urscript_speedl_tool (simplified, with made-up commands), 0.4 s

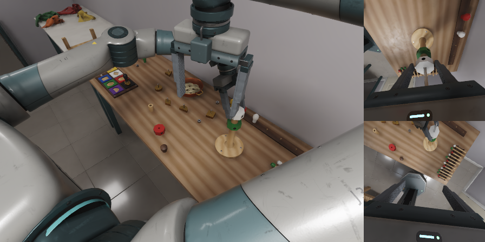R 43 305 344, 0 100 0, 85 0 -53, 128. L 190 556 555, 24 93 -28, 76 0 65, 72. Base. Camera 803, -4 74 67, 100 5 0

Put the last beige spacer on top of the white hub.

right: speedl(in_tool([0.000, 0.000, 0.000, 0.00, 0.00, 0.00]), a=5)
right: rq_move(0)
left: speedl(in_tool([0.172, -0.030, -0.080, 0.00, 0.00, 0.00]), a=5)
left: rq_move(112)
set_base([0.000, 0.000, 0.000])
